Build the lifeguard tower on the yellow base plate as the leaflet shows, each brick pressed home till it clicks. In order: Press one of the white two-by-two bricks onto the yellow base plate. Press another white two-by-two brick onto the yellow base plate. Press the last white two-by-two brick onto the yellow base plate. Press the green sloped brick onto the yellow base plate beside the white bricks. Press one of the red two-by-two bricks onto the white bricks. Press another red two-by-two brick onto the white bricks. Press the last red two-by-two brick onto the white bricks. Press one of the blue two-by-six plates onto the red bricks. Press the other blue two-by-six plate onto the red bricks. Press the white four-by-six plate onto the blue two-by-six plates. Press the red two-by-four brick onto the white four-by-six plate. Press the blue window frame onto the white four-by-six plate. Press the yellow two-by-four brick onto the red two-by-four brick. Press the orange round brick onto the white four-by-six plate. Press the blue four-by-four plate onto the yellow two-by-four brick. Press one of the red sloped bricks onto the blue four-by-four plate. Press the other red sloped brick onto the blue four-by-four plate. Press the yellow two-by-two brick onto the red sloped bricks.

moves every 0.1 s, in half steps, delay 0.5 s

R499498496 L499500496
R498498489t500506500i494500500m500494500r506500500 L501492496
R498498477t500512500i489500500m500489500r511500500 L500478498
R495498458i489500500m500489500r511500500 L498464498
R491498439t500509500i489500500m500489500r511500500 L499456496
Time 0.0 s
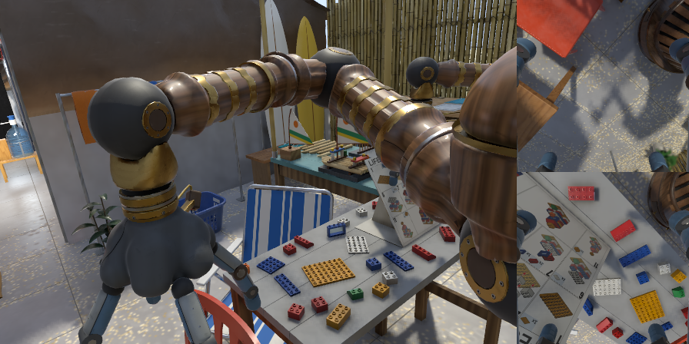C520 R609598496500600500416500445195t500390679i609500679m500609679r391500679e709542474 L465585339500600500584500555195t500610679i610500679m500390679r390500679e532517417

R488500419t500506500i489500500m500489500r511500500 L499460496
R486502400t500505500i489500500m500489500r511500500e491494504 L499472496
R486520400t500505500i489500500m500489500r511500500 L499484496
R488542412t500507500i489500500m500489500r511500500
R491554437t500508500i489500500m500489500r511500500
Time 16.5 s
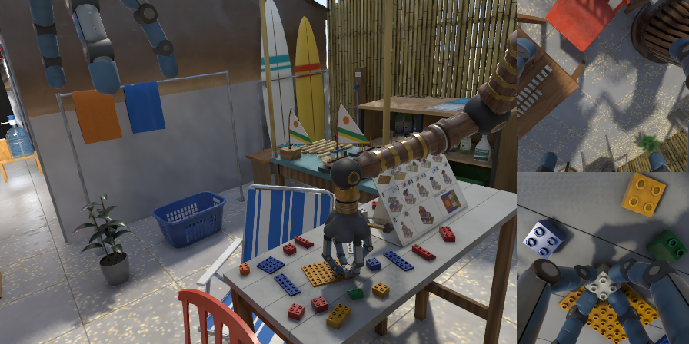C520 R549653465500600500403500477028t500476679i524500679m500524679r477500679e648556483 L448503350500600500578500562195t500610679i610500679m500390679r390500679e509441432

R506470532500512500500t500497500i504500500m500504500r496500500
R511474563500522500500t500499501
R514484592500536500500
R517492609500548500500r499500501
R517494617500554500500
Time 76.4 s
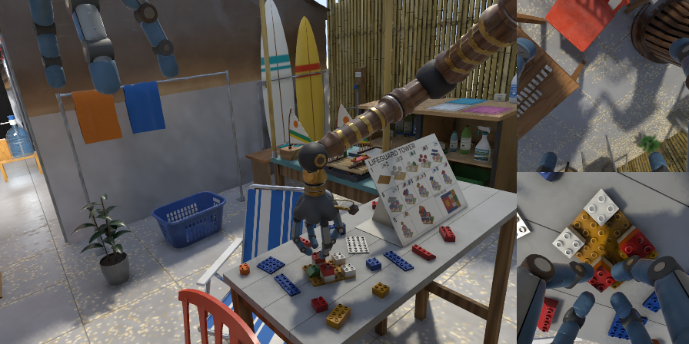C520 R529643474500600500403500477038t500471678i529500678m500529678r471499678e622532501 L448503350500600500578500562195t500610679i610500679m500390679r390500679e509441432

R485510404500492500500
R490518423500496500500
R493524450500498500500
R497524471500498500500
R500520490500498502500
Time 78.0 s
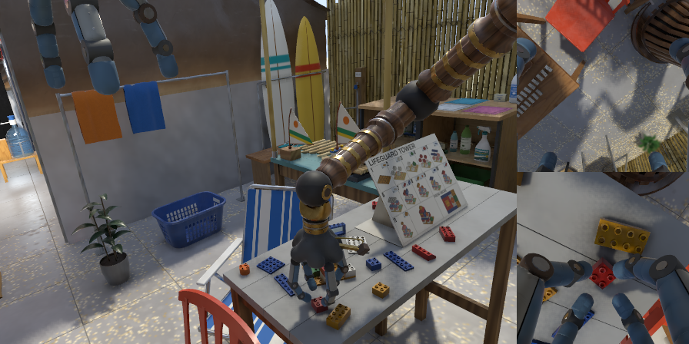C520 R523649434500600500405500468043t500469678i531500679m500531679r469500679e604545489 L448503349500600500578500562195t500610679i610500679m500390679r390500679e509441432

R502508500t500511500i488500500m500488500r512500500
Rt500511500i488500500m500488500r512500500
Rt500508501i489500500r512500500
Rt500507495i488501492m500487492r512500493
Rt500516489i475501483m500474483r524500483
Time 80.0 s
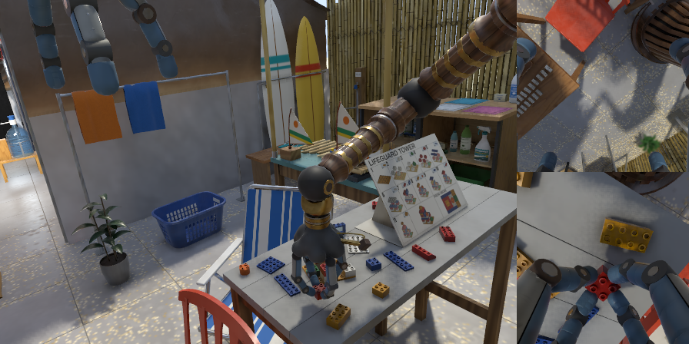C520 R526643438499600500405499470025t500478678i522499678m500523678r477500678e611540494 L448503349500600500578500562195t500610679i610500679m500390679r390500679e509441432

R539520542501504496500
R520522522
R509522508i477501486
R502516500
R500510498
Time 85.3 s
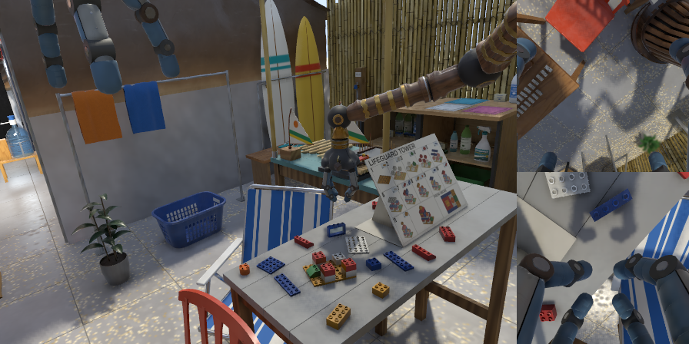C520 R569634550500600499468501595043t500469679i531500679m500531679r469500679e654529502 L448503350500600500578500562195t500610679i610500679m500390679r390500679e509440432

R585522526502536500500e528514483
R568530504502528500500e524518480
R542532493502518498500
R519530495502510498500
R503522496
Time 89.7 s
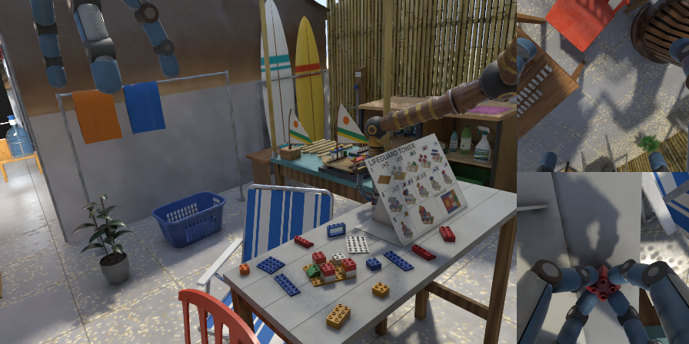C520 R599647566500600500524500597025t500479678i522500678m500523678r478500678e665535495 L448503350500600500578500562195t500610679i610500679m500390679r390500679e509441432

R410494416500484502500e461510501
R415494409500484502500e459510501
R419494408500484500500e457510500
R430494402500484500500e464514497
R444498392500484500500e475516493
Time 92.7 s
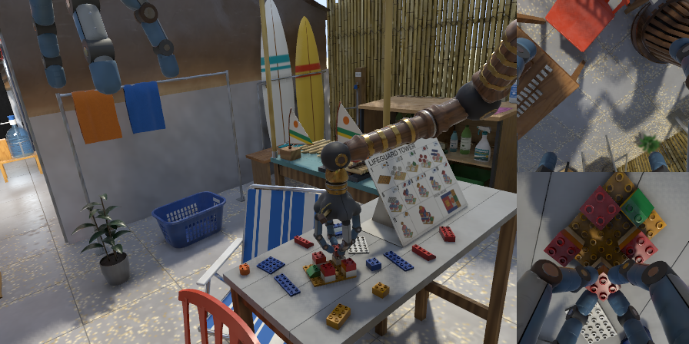C520 R545646480500600499479500598025t500479678i522500678m500523678r478500678e646548490 L448503349500600500578500562195t500610679i610500679m500390679r390500679e509441432

R503504496
R500508498
R500510498
R500510498
R500512498
R500516498
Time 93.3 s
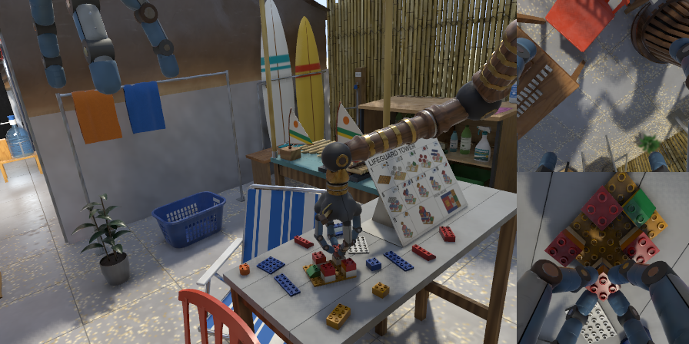C520 R546647480500600500478500598025t500479678i522500678m500523678r478500678e646549490 L448503349500600500578500562195t500610679i610500679m500390679r390500679e509441432

R500514498
hold
hold
R500504498
R500498498t500517490i475500485m500475485r524500485
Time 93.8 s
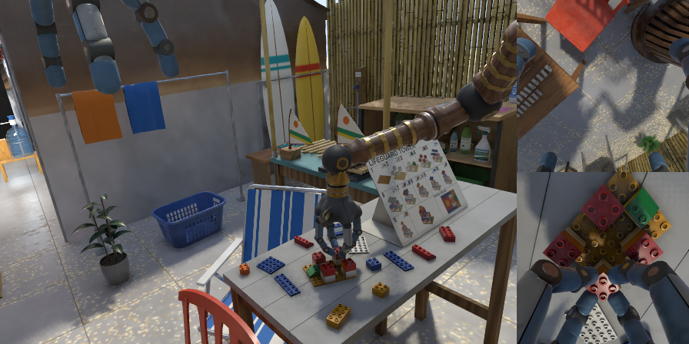C520 R546649480500600500478500598025t500479678i522500678m500523678r478500678e646549489 L448503349500600500578500562195t500610679i610500679m500390679r390500679e509441432

R500496498t500506497i491500496m500491496r509500496
R500494498500500500500t500499500i501500500m500501500r499500500
Rt500499500
R500494498t500499499i501500499m500501499r499500499
R500490498t500498499i501500499m500501499r499500499
R500484498t500495500i505500500m500504500r496500500e496490509
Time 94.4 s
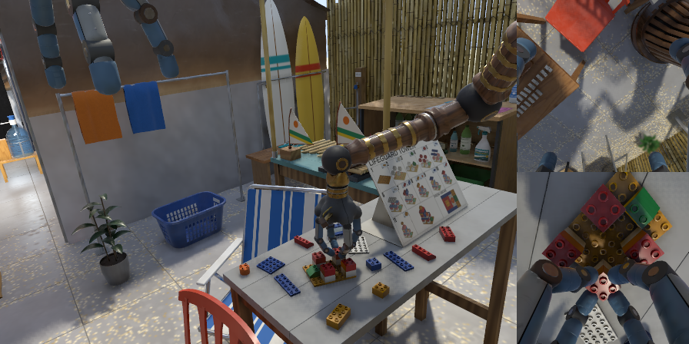C520 R546649480500600500478500598025t500478678i522500678m500523678r477500678e646550489 L448503350500600500578500562195t500610679i610500679m500390679r390500679e509441432

R500476498t500494500i506500500m500506500r495500500
R495470495t500496501i505500501m500504501r496500501
R469472482500496500500t500493500i508500500m500508500r492500500
R441476467500492500500t500488500i512500500m500511500r488500500
R415486454500488498500t500484500i516500500m500516500r484500500e406502503
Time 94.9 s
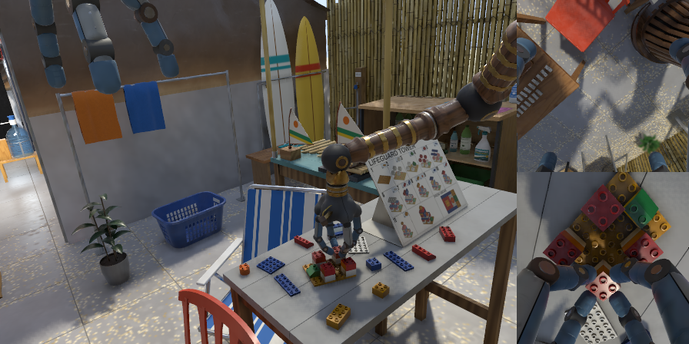C520 R545647480500600500478500598032t500474678i525500678m500526678r474500678e646548490 L448503349500600500578500562195t500610679i610500679m500390679r390500679e509441432

R398492449500484500500t500482501i518500501m500518501r481500501e386500500
R392500446500482500500t500482501i519500501m500519501r481500501e382500491
R394506444500482500500t500487500i514500500r486500500e383500483
R407514451502486502500e398502477
R426522462502488502500e420504473
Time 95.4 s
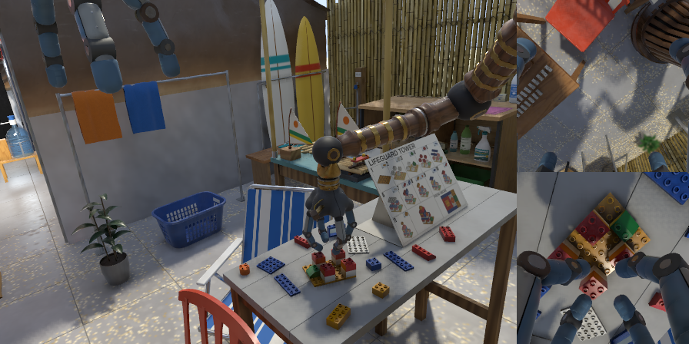C520 R534640474500600500473500596059t500460678i539500678m500539678r461500678e634548491 L448503350500600500578500562195t500610679i610500679m500390679r390500679e509441432

R454528475e447506476
R478528488499496504500
R492524497 L504498499
R500518500502498502500
R504512499
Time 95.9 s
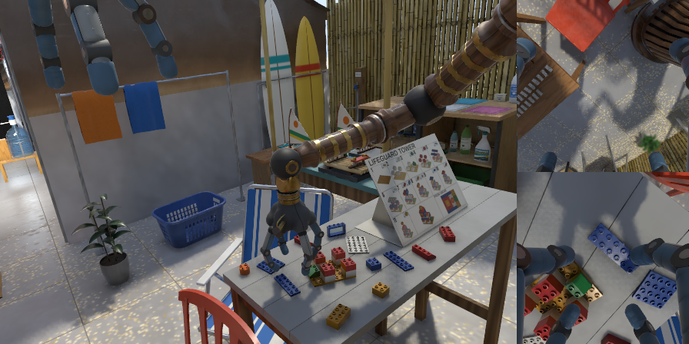C520 R507644461501600500459501591096t500442679i558500679m500558679r442500679e604548486 L448503349500600500578500562195t500610679i610500679m500390679r390500679e509441432

R502508498
hold
hold
hold
hold
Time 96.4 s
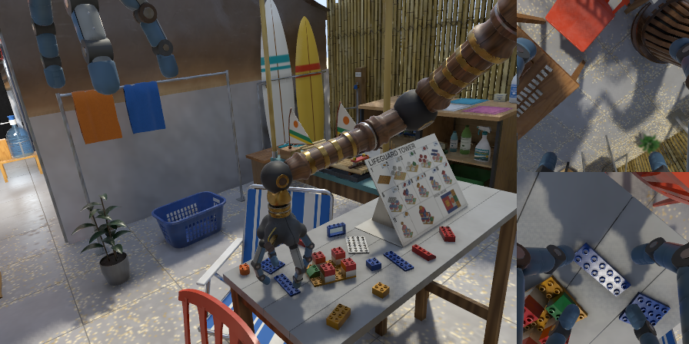C520 R504650459500600500456500590097t500442679i558500679m500558679r442500679e601550483 L448503349500600500578500562195t500610679i610500679m500390679r390500679e509441432

hold
R502498500
R504498501
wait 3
R498512498
R498526498
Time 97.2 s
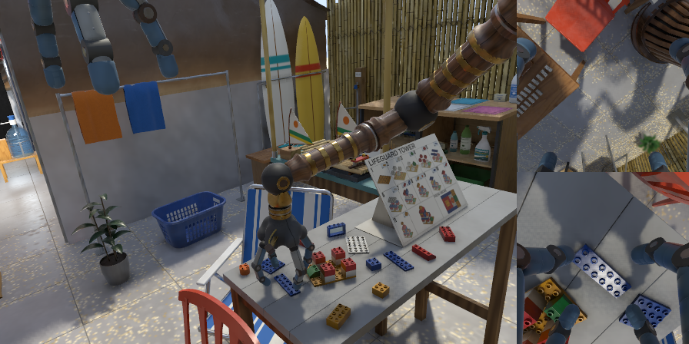C520 R504650459500600500456500590097t500442679i558500679m500558679r442500679e601550483 L448503349500600500578500562195t500610679i610500679m500390679r390500679e509441432

R500526498
R501518496
R501512496
R502506498t500502500i497500500m500496499r503500500
R504502501t500505500i495500500m500494499r505500500
R506500501e499494504
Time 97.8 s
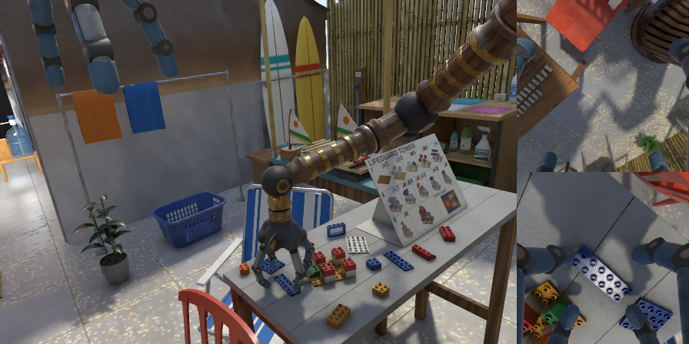C520 R503654459500600500456500590097t500442679i558500679m500558679r442500679e600552481 L448503349500600500578500562195t500610679i610500679m500390679r390500679e509441432

Rt500505500i495500500m500495500r505500500
Rt500499500i495500500m500501500r505500500
Rt500499500i495500500
Ri495500500r505500500
Ri495500500r505500500
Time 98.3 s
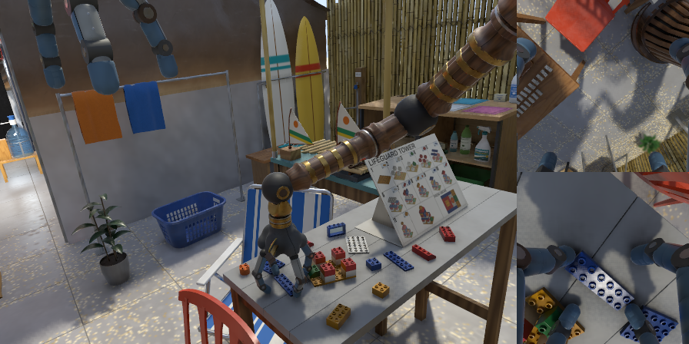C520 R504657459500600500456500590090t500445679i555500679m500554679r445500679e600552481 L448503349500600500578500562195t500610679i610500679m500390679r390500679e509440432

R502498498i495500500
Ri495500500r505500500
Ri495500500r504500500
Ri495500500r505500500
Ri495500500r505500500
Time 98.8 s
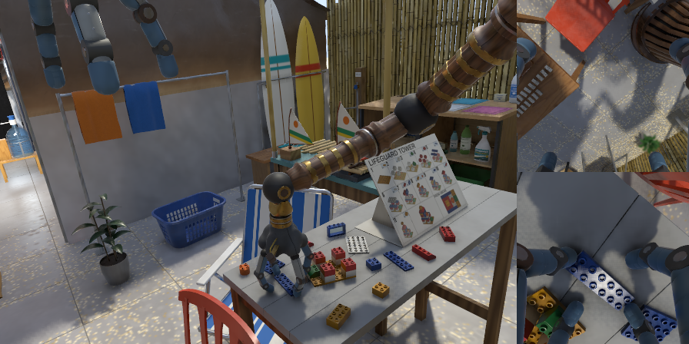C520 R504657459500600500456500590090t500445679i548500679m500554679r451500679e600552481 L448503349500600500578500562195t500610679i610500679m500390679r390500679e509441432

Ri495500500r504500500
Ri495500500r505500500
Ri495500500r505500500
Ri495500500
Ri495500500r505500500
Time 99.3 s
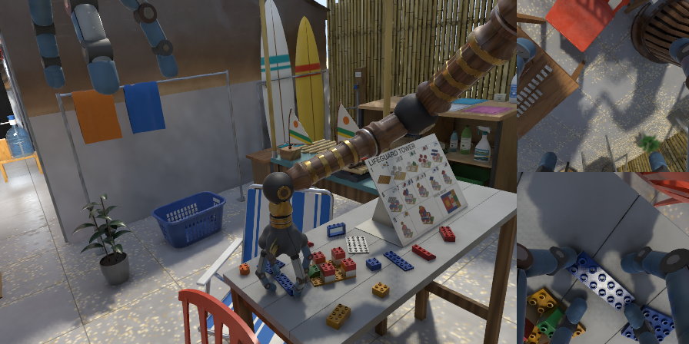C520 R504657459500600500456500590090t500445679i541500679m500555679r458500679e600552481 L448503349500600500578500562195t500610679i610500679m500390679r390500679e509440432

Ri495500500r505500500
Ri495500500r505500500
Ri495500500r505500500
Ri495500500r505500500
Ri495500500r505500500
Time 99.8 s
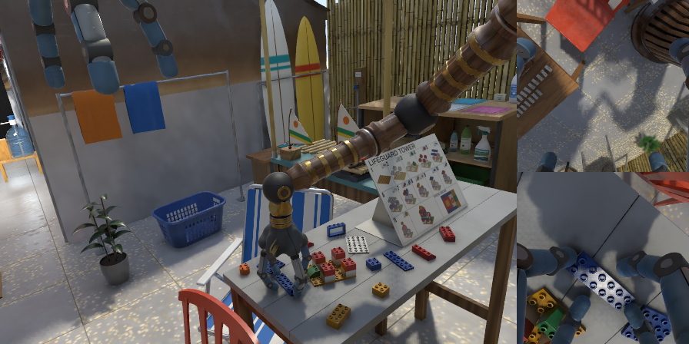C520 R504657459500600500456500590090t500445679i534500679m500555679r465500679e600552481 L448503349500600500578500562195t500610679i610500679m500390679r390500679e509440432

Ri495500500r505500500
Ri495500500r505500500
Ri495500500r505500500
Ri494500500r505500500
Ri494500500r505500500
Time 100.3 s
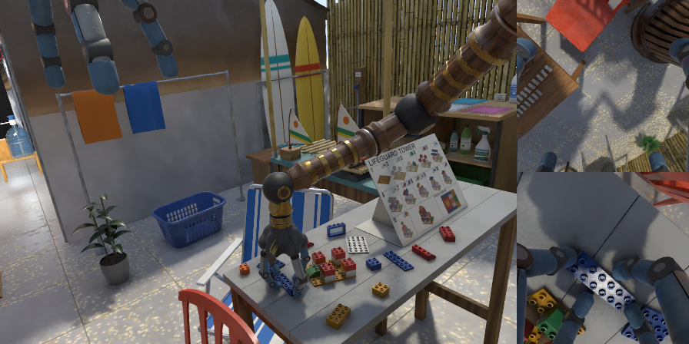C520 R504657459500600500456500590090t500445679i527500679m500555679r472500679e600552481 L448503349500600500578500562195t500610679i610500679m500390679r390500679e509440432

Rt500501500i498500499m500499500r502500499
Rt500504499i494500496m500494499r506500496
Rt500506499i493500495m500492498r508500495
Ri492500496m500492499r508500496
Rt500504499
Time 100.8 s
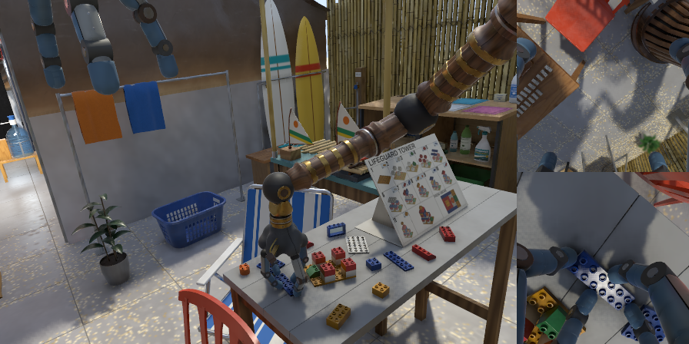C520 R504657459500600500456500590090t500445679i521500680m500555679r478500679e600552481 L448503349500600500578500562195t500610679i610500679m500390679r390500679e509440432

Rt500503499i493500497m500495499r507500497
Rt500504499i492500496m500494499r508501496
Rt500504499i491500495m500493498r509501495
R502496498t500504499i490500495m500492498r510501495
R502482498
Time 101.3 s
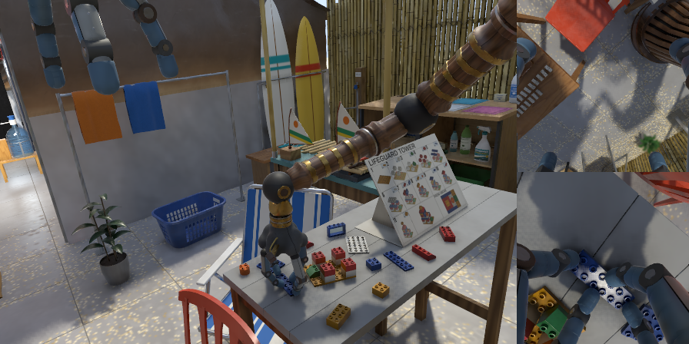C520 R504656459500600501457499590080t500450678i517500678m500549678r481499678e600552481 L448503349500600500578500562195t500610679i610500679m500390679r390500679e509441432

R506462501500488500500
R511444504500472500500
R523440510500456500500e512458543
R537446519498446500500e522452549
R546458527498442498500e530454546
R552472528498442498500e533456541
R554484528500442498500e534458537
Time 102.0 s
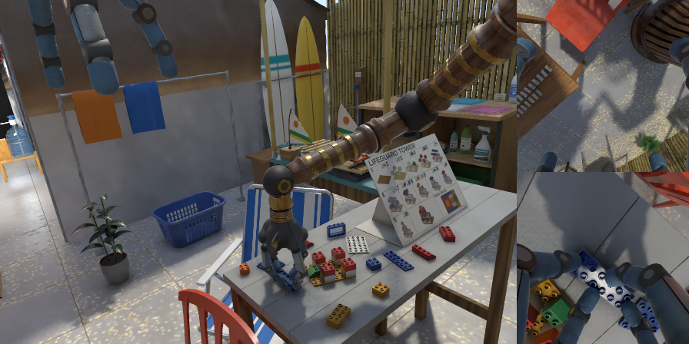C520 R505649459500600501448499585076t500452677i517499678m500548678r481499678e602549485 L448503349500600500578500562195t500610679i610500679m500390679r390500679e509440432

R556492528500440500500e534460535
R556496528498440498500e535460533
R557498531498442498500e533458530
R559500531500446498500
R559500531500450498500
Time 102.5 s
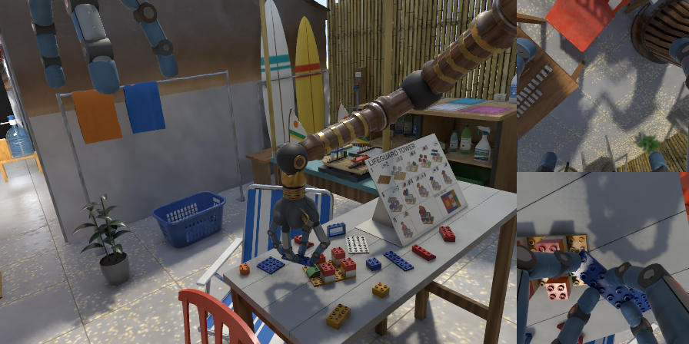C520 R517639466499600501411499546076t500452677i517499678m500548678r481499678e611536497 L448503349500600500578500562195t500610679i610500679m500390679r390500679e509440432

R552502526500458500500
R537504519498472500500
R523508510498484498500
R511510504500494498500
R504510501
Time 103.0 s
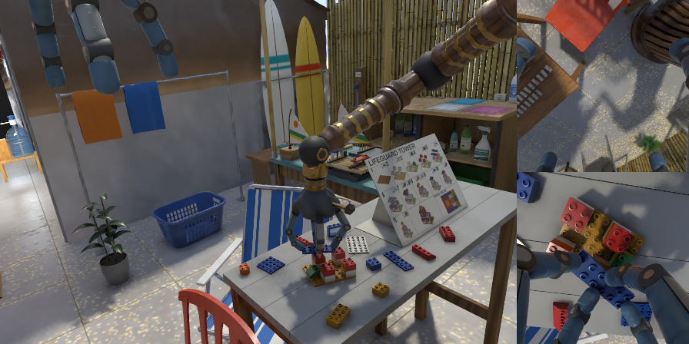C520 R532639475500600500400500493076t500452677i517499678m500548678r481499678e623526505 L448503349500600500578500562195t500610679i610500679m500390679r390500679e509440432

R500508498
hold
R500500498
hold
hold
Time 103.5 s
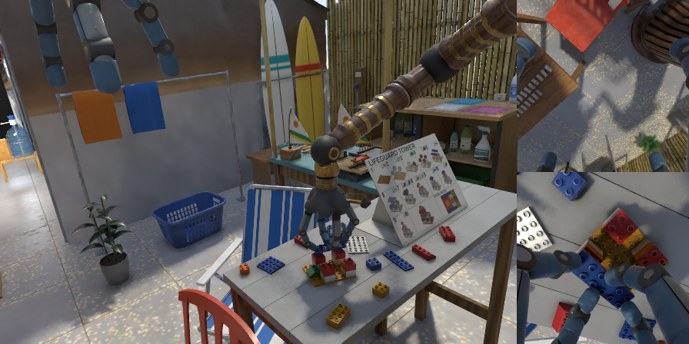C520 R538642479500600500402500478076t500452677i517499678m500548678r481499678e627524507 L448503349500600500578500562195t500610679i610500679m500390679r390500679e509441432

hold
hold
R501498496
R499498496
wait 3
R500502498500498500500
R498504498500496500500
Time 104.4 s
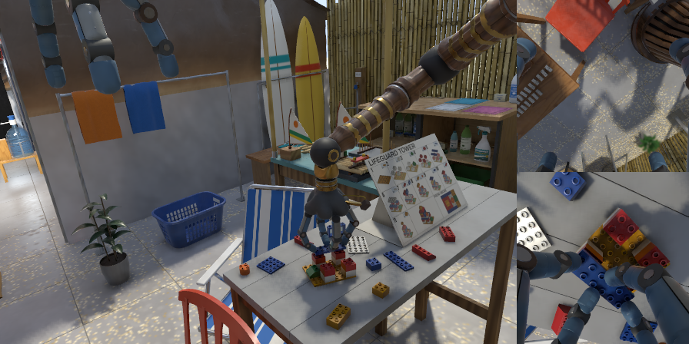C520 R538642478500600500402500479076t500452677i517499678m500548678r481499678e626524506 L448503349500600500578500562195t500610679i610500679m500390679r390500679e509441432

R498506498
R498508498e490500498
R500510498
R500512498
R502518498
R502522498
